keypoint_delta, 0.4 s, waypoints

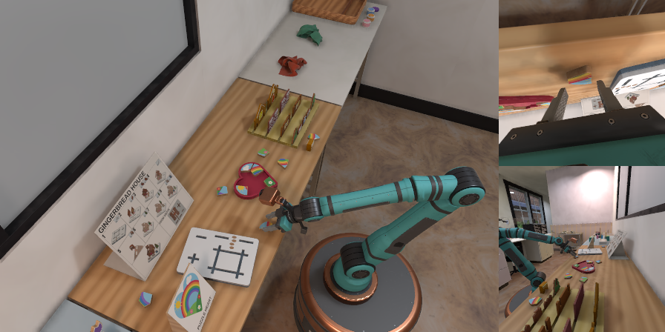R 91 1419 949, -72 67 17, -24 0 -97, 55. Base. Camera 1453, 1 75 66, 100 -1 0

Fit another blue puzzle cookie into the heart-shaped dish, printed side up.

R500511500 B500500500
